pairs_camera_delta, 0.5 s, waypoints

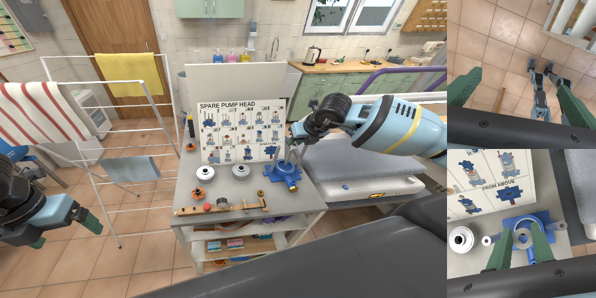R 279 -27 601, -5 36 93, 99 -7 8, 27. L -360 200 355, 0 75 66, 97 -16 19, 110. Base. Head -14 41. Camera 565, 0 -75 -66

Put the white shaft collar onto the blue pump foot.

R: position x=+0 y=+54 z=+56 grip=-27 | L: position x=+0 y=+0 z=+0 | base forward=+0 left=+0 turn_left=+0.0
